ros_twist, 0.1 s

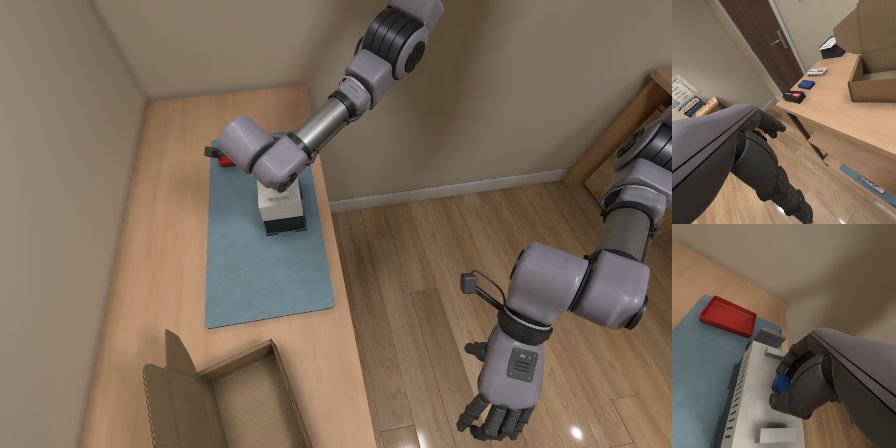R 479 -393 152, 1 0 -100, -89 -46 -1, 26, tips 15 26 125, 22 67 125, 5 67 125, -11 40 66, -27 38 59. L 600 163 163, 10 -4 -99, -90 -43 -7, 96, tips 15 12 123, 26 -105 124, 5 -106 125, -16 -106 122, -40 -102 103. Base. Camera 782 39 749, -41 -33 -85, -63 77 0

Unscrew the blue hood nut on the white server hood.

right_twist: {linear: {x: -0.004, y: -0.005, z: 0.000}, angular: {x: -0.03, y: 0.01, z: -0.05}}
right_gripper: {position: 0.026}
right_thumb: {thumb_x: 0.000, thumb_y: 0.000, thumb_z: 0.000}
right_index: {index_x: 0.000, index_y: 0.000, index_z: 0.000}
right_middle: {middle_x: 0.000, middle_y: 0.000, middle_z: 0.000}
right_ring: {ring_x: 0.000, ring_y: 0.000, ring_z: 0.000}
right_little: {little_x: 0.000, little_y: 0.000, little_z: 0.000}
left_twist: {linear: {x: 0.000, y: 0.000, z: 0.000}, angular: {x: 0.00, y: 0.00, z: 0.00}}
left_gripper: {position: 0.096}
left_thumb: {thumb_x: 0.000, thumb_y: 0.000, thumb_z: 0.000}
left_index: {index_x: 0.000, index_y: 0.000, index_z: 0.000}
left_middle: {middle_x: 0.000, middle_y: 0.000, middle_z: 0.000}
left_ring: {ring_x: 0.000, ring_y: 0.000, ring_z: 0.000}
left_little: {little_x: 0.000, little_y: 0.000, little_z: 0.000}
cmd_vel: {linear: {x: 0.000, y: 0.000}, angular: {z: 0.00}}
